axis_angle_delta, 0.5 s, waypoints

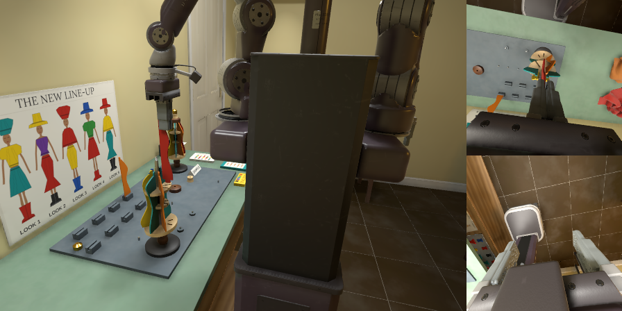R 303 -280 350, 0 0 -100, 0 -100 0, 94. L -38 367 425, 0 0 -100, -100 2 0, 3. Base. Camera -712 -6 621, 90 24 -35, 26 -96 2

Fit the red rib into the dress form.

right position: 0.0 0.0 0.0
left position: 0.0 0.0 -10.4; rotation: 0.79 0.61 0.02 1.3; gripper: 0.0
